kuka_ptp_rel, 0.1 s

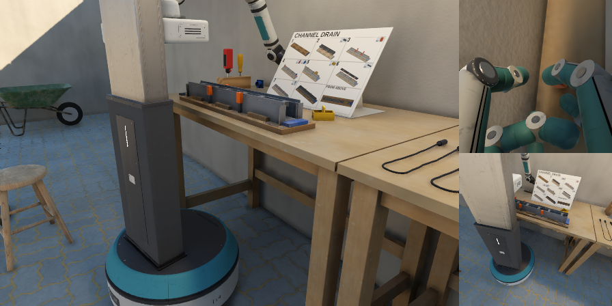R joints 4 68 80 -92 47 -35, 732 -229 916, 33 -75 -57, -14 56 -82, 46, tips 0 -25 146, 23 -7 147, 20 28 146, -20 28 146, 20 7 93. Torso joints 823. Base. Camera -621 -1051 1100, 64 69 -34, 73 -69 -1

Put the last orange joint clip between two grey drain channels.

PTP_REL {A1 0.65, A2 0.34, A3 -0.33, A4 -0.57, A5 -0.34, A6 0.03}
GRIP(46.6)
